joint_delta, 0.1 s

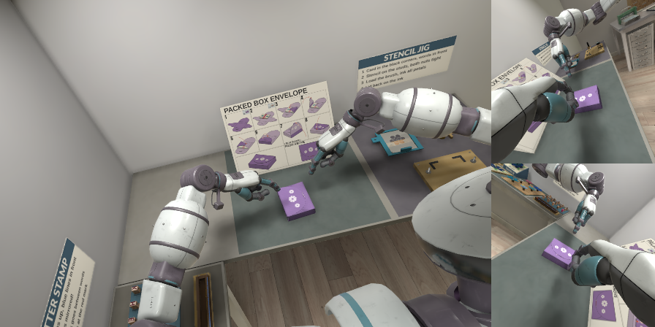R joints 102 39 -68 97 99 -65 -35, 734 -27 105, 0 7 -100, 8 99 7, 0, tips 45 96 117, 40 136 150, 7 50 80. L joints 79 61 -42 103 105 -69 -42, 687 268 104, 0 -17 -99, -30 94 -16, 0, tips 44 -96 117, 40 -136 149, 8 -50 81. Torso joints 369. Base. Camera -7 311 991, 70 -4 -71, -26 -95 -20

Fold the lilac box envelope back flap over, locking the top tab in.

R507507507502510487500500t500500500i500500500m500499500 L515507498495513488499500t500500500i500500500m500500500 B500500500
